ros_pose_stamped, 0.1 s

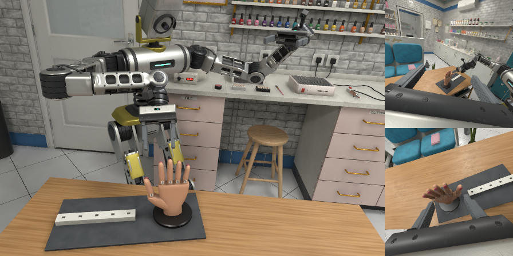R 474 -228 224, 59 -30 -75, -56 -82 -11, 70. L 469 277 498, 23 -97 -7, -97 -23 -7, 110. Base. Camera 1105 -602 651, -70 55 -45, 59 80 6
right_pose: {position: {x: 0.4738, y: -0.2281, z: 0.2243}, orientation: {x: 0.887, y: -0.294, z: 0.351, w: 0.054}}
right_gripper: {position: 0.0702}
left_pose: {position: {x: 0.4689, y: 0.2766, z: 0.4982}, orientation: {x: 0.558, y: -0.473, z: 0.549, w: 0.404}}
left_gripper: {position: 0.1100}
base: {forward: 0.0000, left: 0.0000, turn_left: 0.000}

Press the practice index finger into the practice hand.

right_pose: {position: {x: 0.4612, y: -0.2034, z: 0.2148}, orientation: {x: 0.901, y: -0.177, z: 0.391, w: 0.060}}
left_pose: {position: {x: 0.4690, y: 0.2769, z: 0.4979}, orientation: {x: 0.558, y: -0.473, z: 0.550, w: 0.404}}
base: {forward: -0.0002, left: 0.0000, turn_left: 0.000}
